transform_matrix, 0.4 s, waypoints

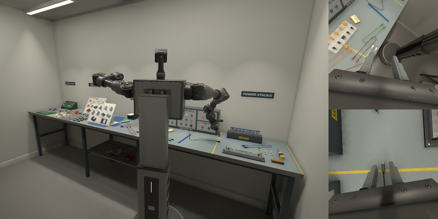R 501 -493 82, -4 -47 -88, -100 8 0, 30. L 429 401 411, -5 -65 -75, -99 -8 13, 44. Base. Camera -1076 -295 659, 95 22 -21, 23 -97 1
right matrix: -0.072 -0.996 -0.044 0.501 -0.880 0.084 -0.467 -0.493 0.469 0.005 -0.883 0.082; gripper: 0.030
left matrix: 0.146 -0.988 -0.047 0.429 -0.752 -0.080 -0.654 0.401 0.643 0.131 -0.755 0.411; gripper: 0.044
base: 0.000 0.000 0.000

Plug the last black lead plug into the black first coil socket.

right matrix: -0.188 -0.977 -0.097 0.513 -0.862 0.211 -0.461 -0.488 0.471 -0.003 -0.882 0.021; gripper: 0.020
